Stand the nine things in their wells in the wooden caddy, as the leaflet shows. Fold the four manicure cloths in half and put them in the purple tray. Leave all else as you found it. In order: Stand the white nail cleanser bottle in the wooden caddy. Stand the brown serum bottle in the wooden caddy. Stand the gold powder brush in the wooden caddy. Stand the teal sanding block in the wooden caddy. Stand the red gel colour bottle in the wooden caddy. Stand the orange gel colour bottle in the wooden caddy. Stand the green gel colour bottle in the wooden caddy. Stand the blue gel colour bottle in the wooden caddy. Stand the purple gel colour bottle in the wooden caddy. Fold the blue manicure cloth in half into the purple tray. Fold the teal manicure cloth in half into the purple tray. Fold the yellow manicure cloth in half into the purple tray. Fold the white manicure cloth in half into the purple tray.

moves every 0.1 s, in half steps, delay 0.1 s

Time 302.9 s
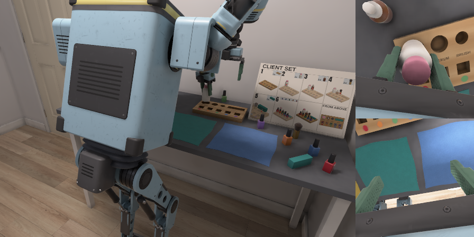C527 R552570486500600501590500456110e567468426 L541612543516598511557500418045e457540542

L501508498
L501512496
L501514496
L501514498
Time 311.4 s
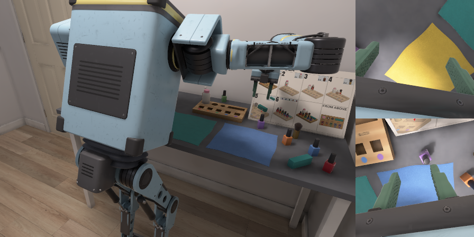C527 R597592481504599510591500458050e596529400 L467585536525597500501500400110e380523558

R559498435498506499500
R547500449
R532500465500502500500
R517500484
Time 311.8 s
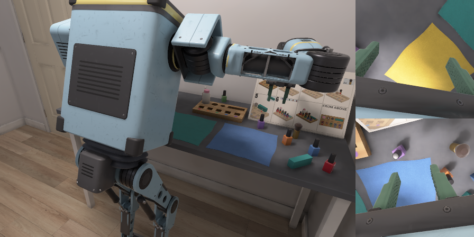C527 R609592467504599510589501455050e591538387 L467585536525597500501500400110e380522558

R505500495
hold
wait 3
R499500502
R499502502
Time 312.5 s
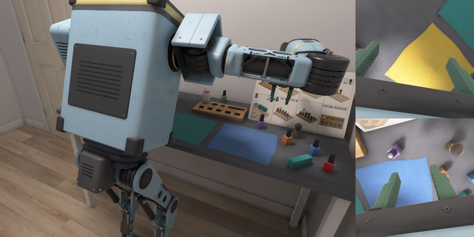C527 R610592467504599509589500455050e591538386 L467585536525597500501500400110e381522558

R499504502
R499504504
R500502506499498502500
R500504506
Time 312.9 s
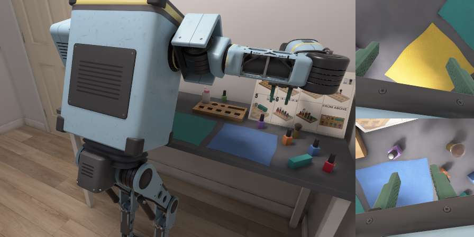C527 R610592468504599509590501455050e592538387 L467585536525597500501500400110e381522558

R501504504502498501500
R499504504502496501500
R498506506e500502506
R500506508499498502500e502502509
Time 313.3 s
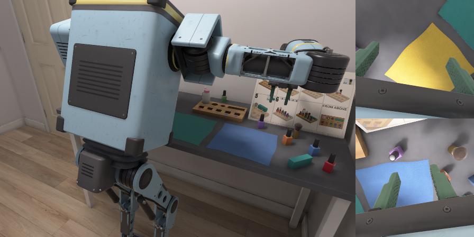C527 R610593469503599510590501457050e592537388 L467585536525597500501500400110e381522558

R502504509499498502500e502502507
R502504507500496500500e500498506
R503506505500496500500e500498506
R505504505e500496506
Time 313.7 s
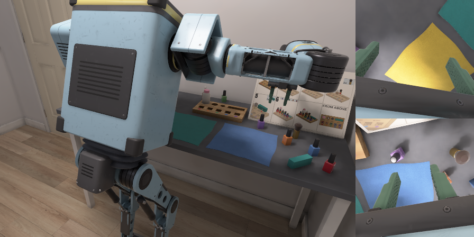C527 R610595470502599510591502460050e593537390 L467585536525597500501500400110e380523558

R505506505500498500500e500498506
R507504506500496500500e500496506
R507504504e500496506
R508504502500498500500e503496505
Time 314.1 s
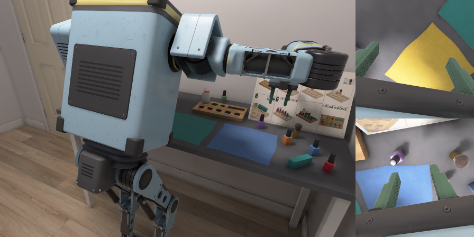C527 R612596471502599510592502461050e593537391 L467585536525597500501500400110e381523558

R508504502e501494504
R510502501498498499500e501494504
R511502499499498498500e501492502
R513504497
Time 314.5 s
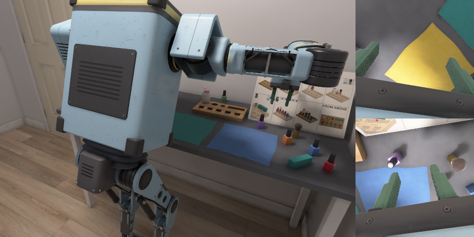C527 R614596472502600509593501463050e594535392 L467585536525597500501500400110e380523558

R514502495
R515504492498500499500e500496500
R517502492499500498500e501492498
R515502492e497510495
